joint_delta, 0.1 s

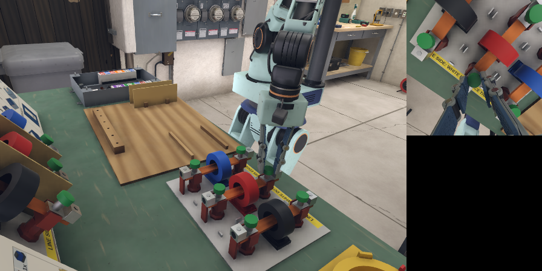R joints -71 34 -29 106 22 45 156, 349 357 103, 0 0 -100, 81 -58 0, 25. Torso joints 412. Base. Camera 816 727 491, -50 -72 -48, -83 55 5

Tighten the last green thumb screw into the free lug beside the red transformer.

R499503496496505508519475 B500500500
